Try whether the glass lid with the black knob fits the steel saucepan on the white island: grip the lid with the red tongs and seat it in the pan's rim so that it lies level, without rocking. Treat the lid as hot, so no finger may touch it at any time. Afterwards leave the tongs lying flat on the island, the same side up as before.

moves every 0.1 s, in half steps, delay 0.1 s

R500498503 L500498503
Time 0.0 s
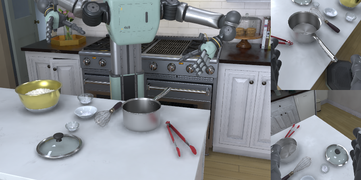C521 R426557571552543426419498442126t500425645i523574647m500574647r477574647e362512696 L559601593421557479469492595126t500576645i523426647m500426647r477426647e629568683

Ri500503499r500503499
Ri500511495r500511495
Ri500517491r500517491
Ri500521487r500521487
Ri500517489r500517489
Ri500511492r500511492
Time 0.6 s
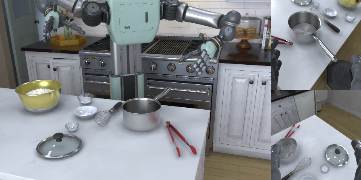C521 R426557571552543426419498442126t500425645i523592637m500574647r477592637e362512696 L559601593421557479469492595126t500576645i523426647m500426647r477426647e629568683

Ri500507494r500507494
Ri500504496r500504496
hold
Re491514498
Re481538494
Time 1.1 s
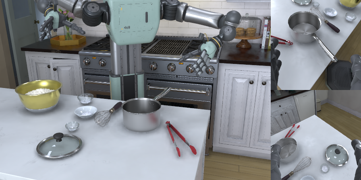C521 R426557571552543426419498442126t500424645i523602629m500574647r477602629e362512696 L559601593421557479469492595126t500576645i523426647m500426647r477426647e629568683

Re475552491
Re478552488
Re479554487
R502500504e482552487
Re485550484
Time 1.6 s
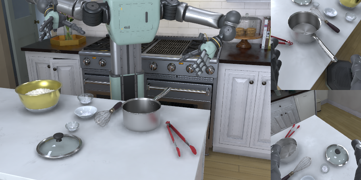C521 R425557571552543426419498442126t500424645i523602629m500574647r477602629e356524695 L559601593421557479469492595126t500576645i523426647m500426647r477426647e629568683

Re486550482
Re489546482
Re491542484
R501498501e492542479
Re494540476
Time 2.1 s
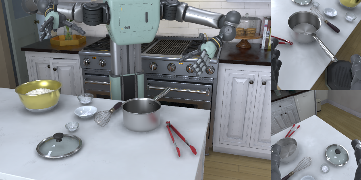C521 R425557571552543426419498442126t500424645i523602629m500574647r477602629e353537691 L559601593421557479469492595126t500576645i523426647m500426647r477426647e629568683

Re493540481
R502498504e497536479
Re497536479
Re497534479
Re497530479
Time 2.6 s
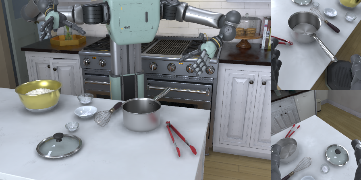C521 R425557571552543426419498442126t500424645i523602629m500574647r477602629e352548687 L559601593421557479469492595126t500576645i523426647m500426647r477426647e629568683

Re500528479
R503498503t500501500m500499500e500522479
R513504501501500501500t500505500m500495500e501512474
R524512494503502503500t500508500m500492500
R542520486506504503500t500510500m500490500
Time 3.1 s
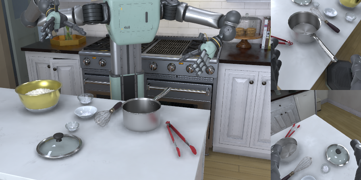C521 R427558571551544426418498442125t500428645i523602629m500570647r477602629e352555682 L559601593421557479469492595126t500576645i523426647m500426647r477426647e629568683

R560530481509506502500t500510500m500490500
R575538473512508505500t500509500m500490500
R583544470512508508500t500507499m500489499
R590546468510510507500t500506499m500489499
R589546470512510505500t500506500m500489500
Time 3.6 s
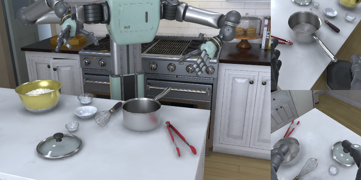C521 R445568563544553428415500447096t500441645i523602629m500554647r477602629e355549662 L559601593421557479469492595126t500576645i523426647m500426647r477426647e629568683

R589548470513510506500t500507500m500495500
R589548470513510506500t500508500m500494500
R589546470512510505500t500509500m500496500
R589546470510510507500t500506500m500499500e594484396
R586546470510510507500t500505500i500500501m500487499r500500501e600476407
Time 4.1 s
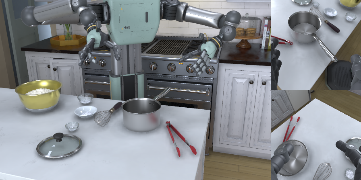C521 R469583554535564431410502456077t500450645i523602629m500544646r477602629e372545629 L559601593421557479469492595126t500576645i523426647m500426647r477426647e629568683

R586544470510510507500t500497499m500499500
R586546470512508505500t500500499
R586550470513508506500t500503500
R586550470513510506500
R585550471512510505500
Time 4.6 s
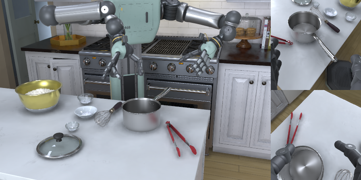C521 R493596544525573437407501464073t500452645i523602629m500543646r477602629e401542607 L560601593421557479469492595126t500576645i523426647m500426647r477426647e629568683

R584554473509510505500
R581554473509510505500
R578558476512508505500i500500499r500500499
R578560476512508505500
R575562476509510505500i500501499r500501499
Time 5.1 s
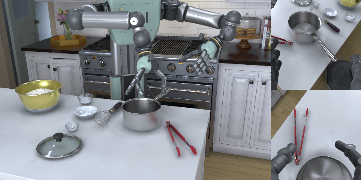C521 R516613536515581444404499473071t500454645i523601630m500543646r477601630e432546598 L560601593421557479469492595126t500576645i523426647m500426647r477426647e629568683

R573562479507510504500
R563558484507508504500
R550552486504506504500
R535540491503504503500
R521526495501502501500
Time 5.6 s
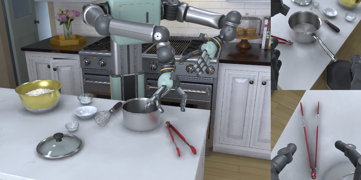C521 R534630531507586449402496480071t500454645i523603629m500543646r477603629e463553601 L560601593420557479469492595126t500576645i523426647m500426647r477426647e629568683

R508512497
hold
hold
R496496504501502499500
R497498503
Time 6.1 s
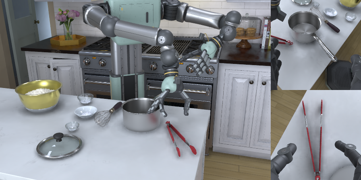C521 R537633530506586450402496481071t500454645i523603629m500543646r477603629e470555604 L560601593421557479469492595126t500576645i523426647m500426647r477426647e629568683

R497498503500500500500
hold
hold
hold
R492496503
hold
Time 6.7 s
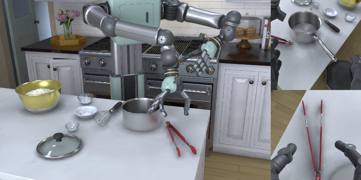C521 R537633530506587450402496481071t500454645i523603629m500543646r477603629e470555604 L560601593420557479469492595126t500576645i523426647m500426647r477426647e629568683

hold
hold
R499506499
R500518494
R502532489500498500500
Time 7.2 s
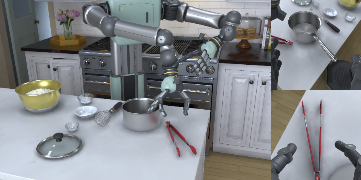C521 R536633529506587450402496481071t500454645i523603629m500543646r477603629e470555604 L560601593420557479469492595126t500576645i523426647m500426647r477426647e629568683

R502542483
R502546486
R501544490
R498538496
R497528500
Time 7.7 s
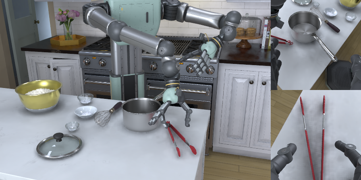C521 R538645525506587451402496480071t500454645i523603629m500543646r477603629e478562608 L560601593421557479469492595126t500576645i523426647m500426647r477426647e629568683

R495522503
R493516505
R495508506
R495500506
hold
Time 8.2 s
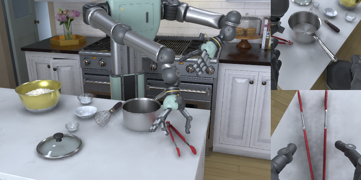C521 R538651524507587451402496480071t500454645i523603629m500543646r477603629e482566611 L560601593421557479469492595126t500576645i523426647m500426647r477426647e629568683

hold
hold
hold
R493496507
hold
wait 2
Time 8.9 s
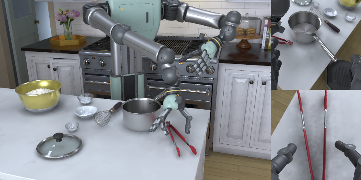C521 R538651525506587450402496480071t500454645i523603629m500543646r477603629e481566610 L560601593420557479469492595126t500576645i523426647m500426647r477426647e629568683

R496510507t500501500m500498500
R495520506t500504500m500495500
R495514506
Rt500505500m500495500
R495498506t500504500m500495500
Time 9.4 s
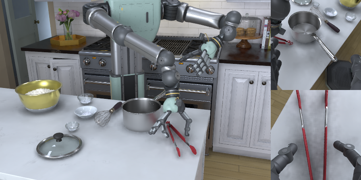C521 R538654525506587451402496480065t500457645i523603629m500540646r477603629e483568612 L560601593420557479469492595126t500576645i523426647m500426647r477426647e629568683

Rt500505500m500495500
Rt500505500m500495500
Rt500505500m500495500
Rt500505500m500495500
Rt500505500m500495500
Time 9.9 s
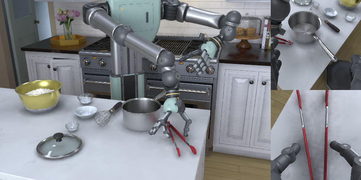C521 R538654525506587450402496480053t500463645i523603629m500533646r477603629e484569613 L560601593420557479469492595126t500576645i523426647m500426647r477426647e629568683

Rt500505500m500495500
Rt500505500m500495500
Rt500506500m500501500
Rt500506500m500501500
Rt500503500m500502500
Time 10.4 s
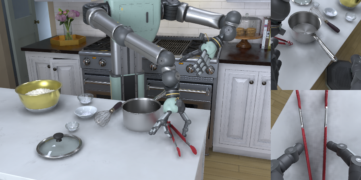C521 R538654525506587450402496480041t500469645i523603629m500527647r477603629e484569613 L560601593420557479469492595126t500576645i523426647m500426647r477426647e629568683

Rt500512496i500497503m500480494r500497503
Rt500524491i500494505m500461484r500494505
Rt500533484i500494505m500451472r500494505
Ri500494505m500465480r500494505
Rt500528486i500494505m500474486r500494505
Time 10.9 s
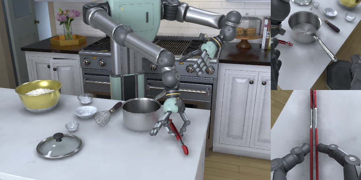C521 R538654525506587450402496480005t500483641i523598633m500506639r477598633e484569613 L560601593420557479469492595126t500576645i523426647m500426647r477426647e629568683

Rt500527487i500494505r500494505
Rt500524489i500493505m500475488r500493505
R493494505t500516493i500493505m500478490r500493505
R493486502499498499500t500509497i500494504m500484493r500494504
R490476496t500506498m500488495
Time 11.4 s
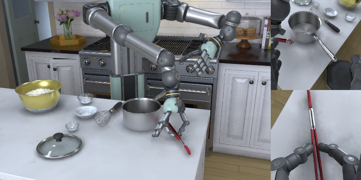C521 R538654524506587450402496480005t500488641i523590640m500510643r477590640e484569613 L560601593420557479469492595126t500576645i523426647m500426647r477426647e629568683

R480476477493500499500i500499500r500499500
R474480457487498499500t500511496i500501499m500485494r500501499
R459486447487494499500t500514494m500481491
R443492446490490499500t500517492i500498501m500476488r500498501
R424496453493484499500t500520490m500472484
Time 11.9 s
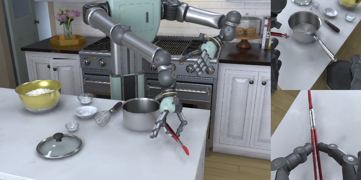C521 R533650515508583445403495478006t500487642i523587641m500510644r477587641e480567610 L560601593420557479469492595126t500576645i523426647m500426647r477426647e629568683

R413496462497478500500t500523488m500468481
R406496472501472501500t500525486i500497501m500465477r500497501
R411496482504468501500t500526484m500463474
R417494487507468501500t500527484i500498501m500462473r500498501e437480484
R423494490509466502500i500496502r500496502e461476489
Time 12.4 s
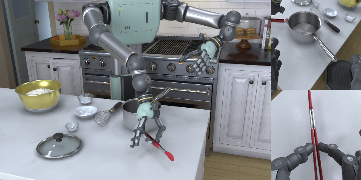C521 R511650504520582446410494457004t500488642i523582643m500510644r477582643e454564600 L559601593421557479469492595126t500576645i523426647m500426647r477426647e629568683

R430498494509468502500e476486494
R436504496509474502500
R448508499506482503500
R457512499503490503500
R470514500501496501500
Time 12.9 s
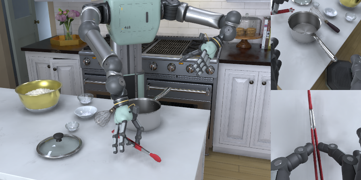C521 R494651502531586460425496434004t500488642i523579645m500510644r477579645e445560599 L560601593421557479469492595126t500576645i523426647m500426647r477426647e629568683

R482510502
R490504505
hold
hold
R497498506
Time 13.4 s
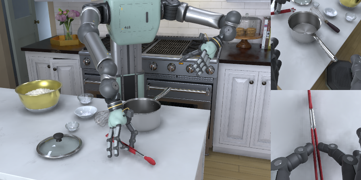C521 R490654501531587461426496433004t500488642i523579645m500510644r477579645e444562599 L560601593421557479469492595126t500576645i523426647m500426647r477426647e629568683

hold
hold
R500498506
R502498504
hold
hold
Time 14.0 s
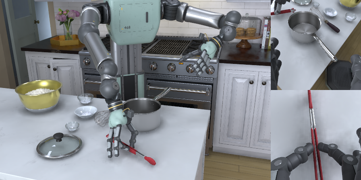C521 R490654501531587461426496433004t500488642i523579645m500510644r477579645e444563599 L560601593421557479469492595126t500576645i523426647m500426647r477426647e629568683

hold
Rt500521489i500499500m500469481r500499500
R497494506t500507497m500488495
Rt500499500i500501500m500500501r500501500
Ri500501500m500501500r500501500
Rt500500499
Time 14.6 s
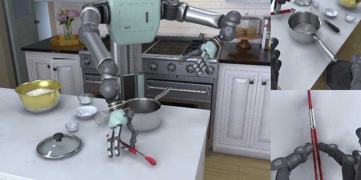C521 R490654501531587461426496433006t500486643i523578645m500511645r477578645e444562599 L560601593421557479469492595126t500576645i523426647m500426647r477426647e629568683

Rt500501499m500498498
Rt500500499m500497498
Rt500495499i500508496m500502498r500508496
Rt500489500i500513492m500508499r500513492
R496498507t500484500i500517489m500512499r500517489
